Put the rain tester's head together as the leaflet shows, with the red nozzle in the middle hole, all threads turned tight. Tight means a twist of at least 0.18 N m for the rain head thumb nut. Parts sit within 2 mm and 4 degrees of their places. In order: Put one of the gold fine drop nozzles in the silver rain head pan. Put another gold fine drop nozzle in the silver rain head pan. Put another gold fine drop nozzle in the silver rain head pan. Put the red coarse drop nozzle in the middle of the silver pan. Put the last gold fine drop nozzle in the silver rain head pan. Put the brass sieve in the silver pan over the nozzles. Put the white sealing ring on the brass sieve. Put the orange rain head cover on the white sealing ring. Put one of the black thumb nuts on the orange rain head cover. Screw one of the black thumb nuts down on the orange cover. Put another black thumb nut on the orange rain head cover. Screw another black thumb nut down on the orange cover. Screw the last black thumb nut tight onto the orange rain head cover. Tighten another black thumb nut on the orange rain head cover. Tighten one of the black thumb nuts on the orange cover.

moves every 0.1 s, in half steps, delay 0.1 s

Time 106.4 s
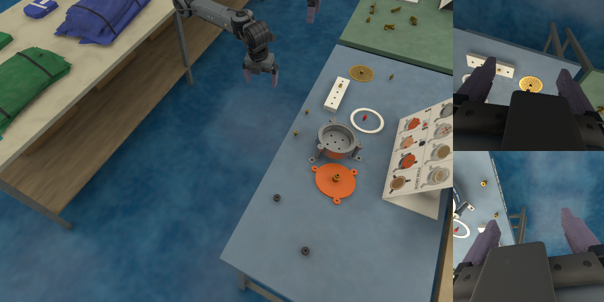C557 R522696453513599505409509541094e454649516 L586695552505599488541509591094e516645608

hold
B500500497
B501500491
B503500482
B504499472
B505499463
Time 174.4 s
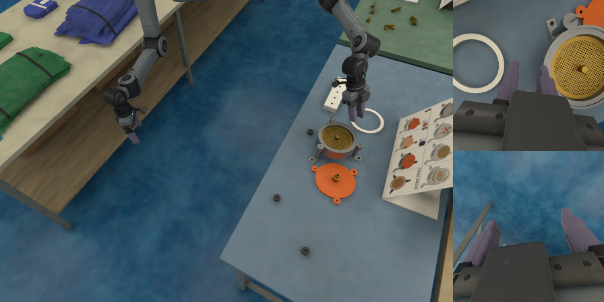C557 R385756441511599492489509599094e405709531 L623734438524589461414500449030e600664539

L581526569499492499503e524466549
L581526569499492499500e523462545
L581524569499490499500
L579528568499490499500
L575532564500492500500
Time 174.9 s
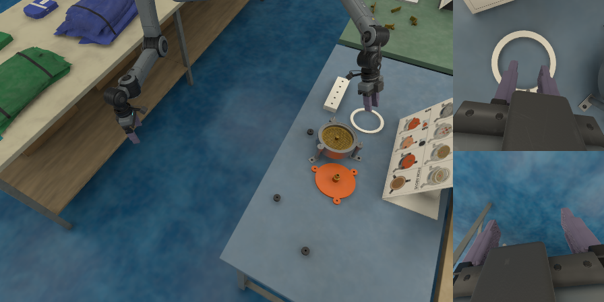C557 R385756441511599492489509599094e405709531 L646741457528588463419500441033e605656551

L555538549500494500500
L535538530
L514528514
hold
hold
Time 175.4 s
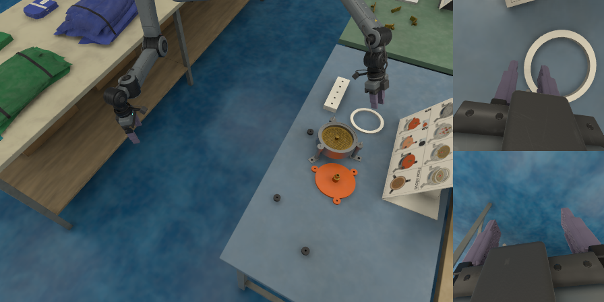C557 R385756441511599492489509599094e405709531 L654749465529588463421500439033e605657553

hold
L508522492
L516544482499498501500
L511546477
L508536483
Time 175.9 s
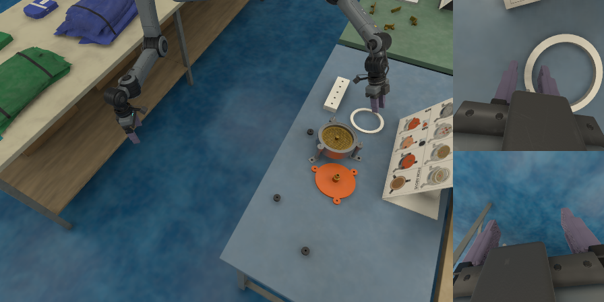C557 R385756441511599492489509599094e405709532 L657756462528588463421499438033e601664546

L506520492
L503506497
hold
L500500500500500500467
hold
hold
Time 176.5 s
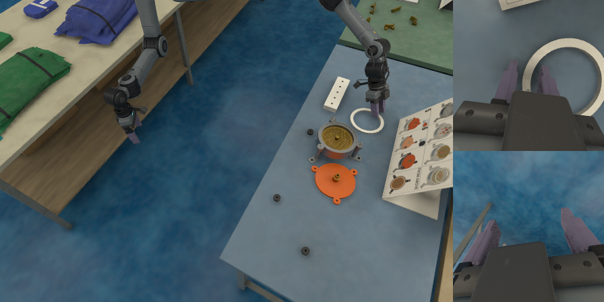C557 R385756441511599492489509599094e405709532 L658758460528588463421499439033e600666543

hold
hold
hold
hold
hold
L501474501
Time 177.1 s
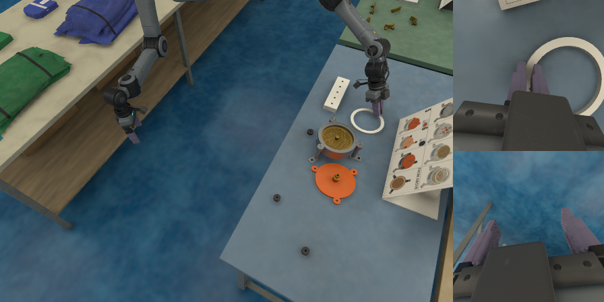C557 R385756441511599492489509599094e405709531 L658758460528588463421499439011e600666543

L500446500501500499500
L494420492
L483408483500502500500
L466412469499506501500
L450424456499508501500
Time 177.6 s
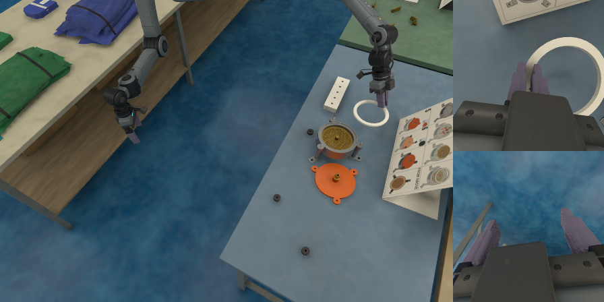C557 R385756441511599492489509599094e405709531 L654738457528588462420500440011e605655549

L436442445501508501500
L429454438501510501500
L426462435499510501500
L426466435500510500500
L426466435500512500500
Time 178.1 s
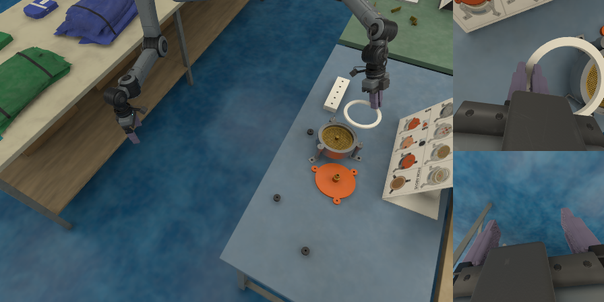C557 R385756441511599492489509599094e405709532 L632724438524588460414500449011e603657541

L426466432499512501500
L428480436500510500500
L432496441500508500500
L449528455499506501500
L469554472499504501500
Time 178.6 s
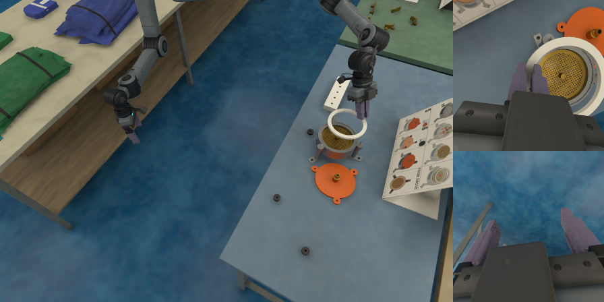C557 R385756441511599492489509599094e405709532 L616723424521588458410500455011e597664527

L484562487
L494554497500502500500
L500532500
hold
L501500501
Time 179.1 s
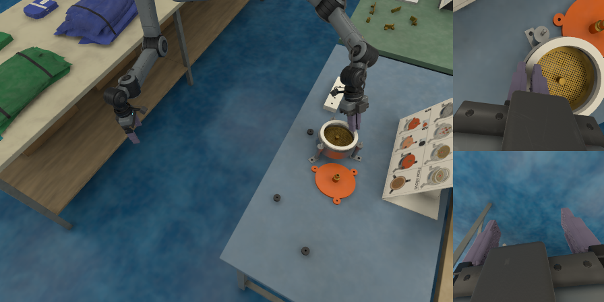C557 R385756441511599492489509599094e405709532 L614734422520588458410500457011e594668526

hold
L500500500
L499506496
L497514494
L497516497
L499514499497500500500
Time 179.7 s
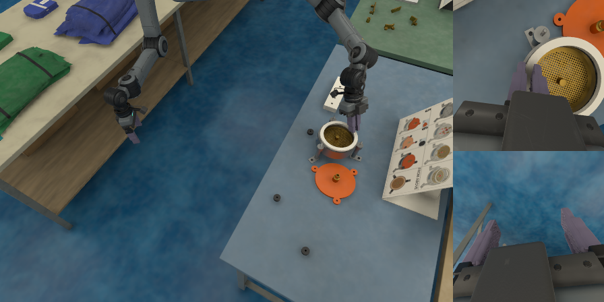C557 R385756441511599492489509599094e405709531 L614736421520588458410500457011e593669526

hold
hold
L500504503
hold
hold
L500498503
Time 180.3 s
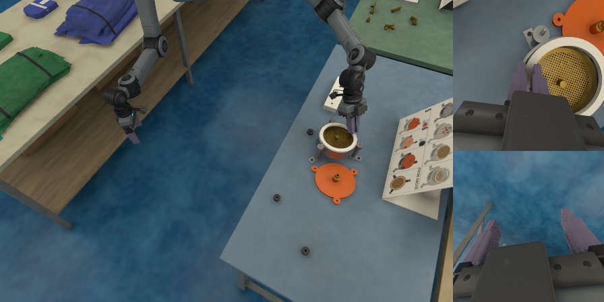C557 R385756441511599492489509599094e405709532 L614737421520588456410499457011e593669527

L500494503
L500490503
L501490504501500501500
L503494503
hold
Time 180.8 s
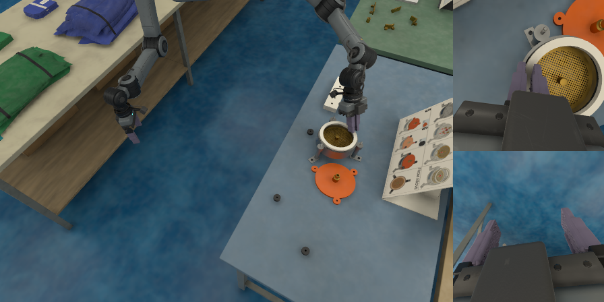C557 R385756441511599492489509599094e405709531 L614735422520588458410499457011e594669527

hold
hold
L500504500
L500508500
L500510500
L500508500
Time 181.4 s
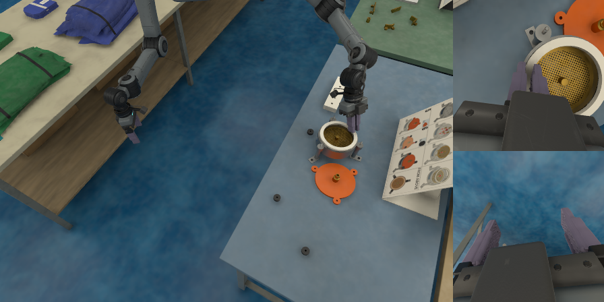C557 R385756441511599492489509599094e405709531 L614737422520588458410499457011e593669527

hold
hold
L500500500499500499511
hold
hold
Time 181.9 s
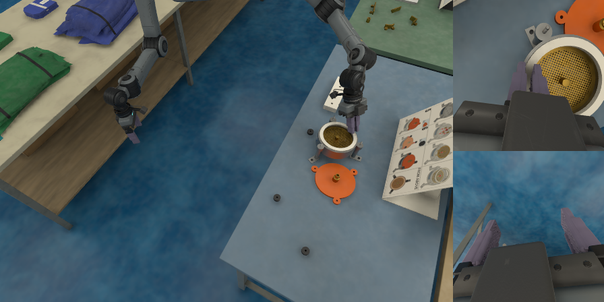C557 R385756441511599492489509599094e405709531 L614737422520588457410500457011e594669527

hold
hold
hold
L500480500
L500458500
L500436500e514474494
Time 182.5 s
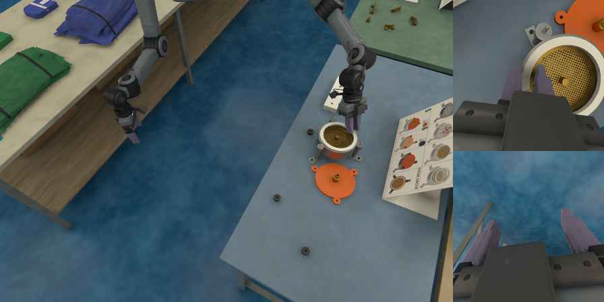C557 R385756441511599492489509599094e405709531 L614733422520588457410500457022e594668527

L500424500
L501430499
L500448500
L499474501
L500492500
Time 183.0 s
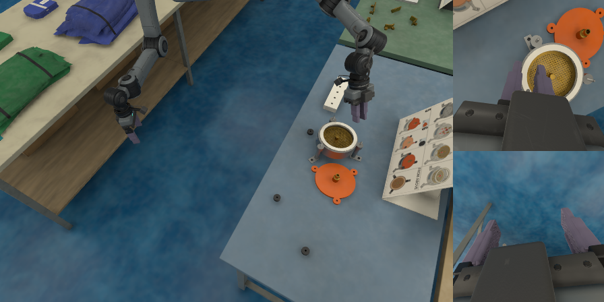C557 R385756441511599492489509599094e405709531 L614717422520588457410500457022e597662526

hold
hold
hold
B505498499
B514494496
B523489493
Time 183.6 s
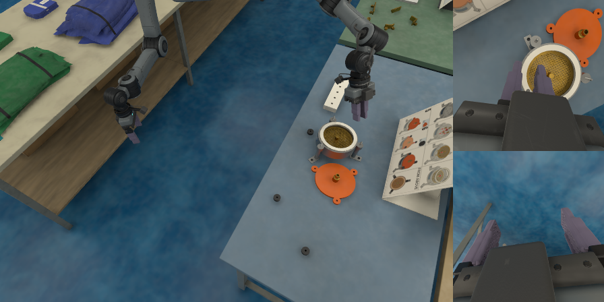C557 R385757441511599492489509599094e404709529 L613717421520588457410500457022e596662523

B532484490
B540479488
B546475486
B550473485
B554471484
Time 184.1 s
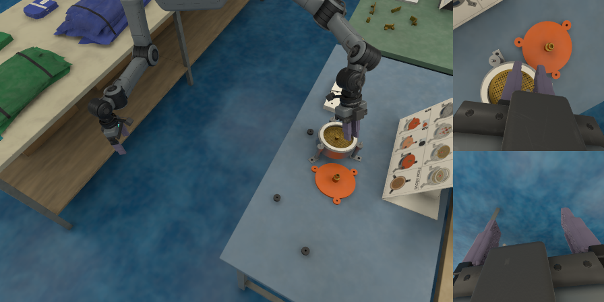C557 R368756423510599491494510599094e391709509 L596717393518588456408500461022e582662494

B557470483
B559471482
B558472482
B555473483
B551475485
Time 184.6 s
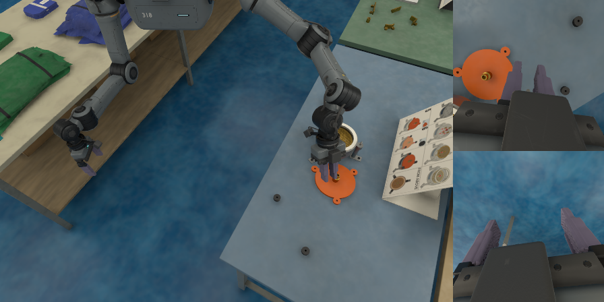C557 R340756394510599490501510600094e371709482 L565717348515588455405500468022e561662453

B546478486
B540481488
B532484491
B523489493
B513493496
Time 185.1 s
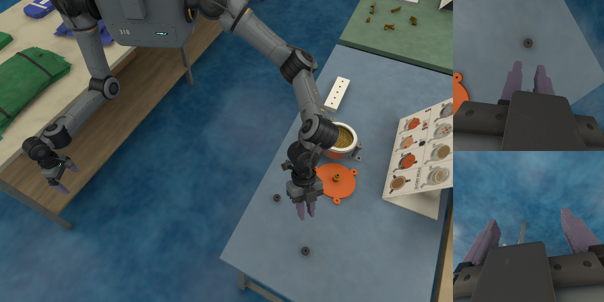C557 R324756380509599490505510599094e358709466 L547717324513588454404500472022e546662429

hold
hold
hold
hold
hold
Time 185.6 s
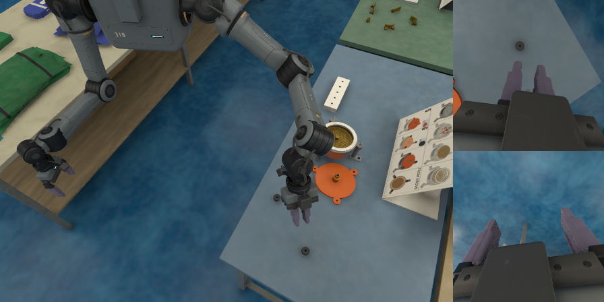C557 R323756379509599490505509599094e357709465 L545717323513588454404500472022e545662428

hold
hold
L517510523501488501503
L535522547504476504506
L547528561507468504500
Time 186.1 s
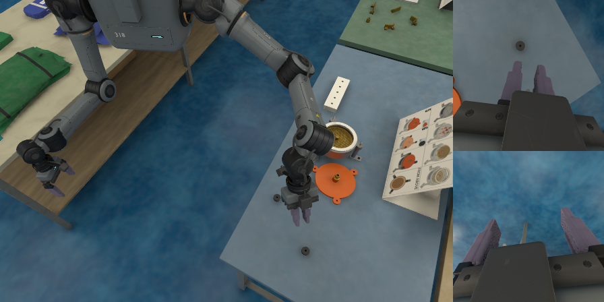C557 R322756379509599490506510599094e357709465 L547719326515589456406499466022e547662431

L548530565506466503506
L550530566506464503500
L550532569504464504503
L551530568503464503500
L551532568503464500504
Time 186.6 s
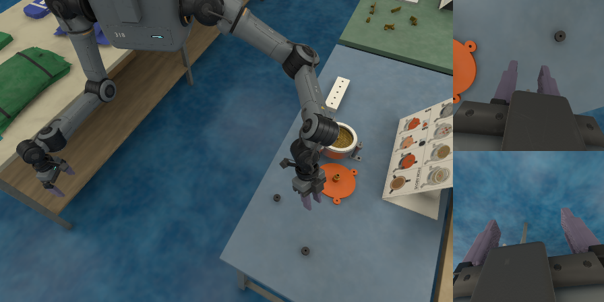C557 R322756379509599490506509599094e357709465 L561727345525591467422498437033e553661442

L551532568503464500500
L550530569501464499503
L551530568500464497500
L551530568500464497503
L550530569500464494500
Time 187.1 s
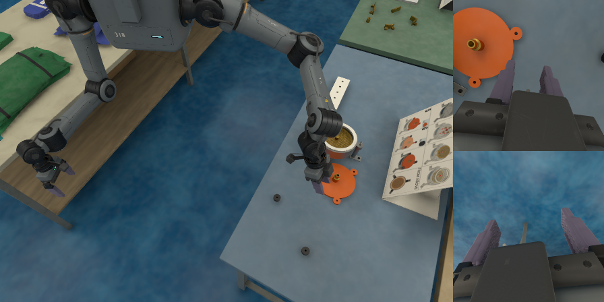C557 R322756379509599490506509599094e357709465 L575736364535591479449500414044e557658452

L550530566500466494500
L544528561499468496500
L538522552497472494500
L523512531499484496500
L507504510500496500503
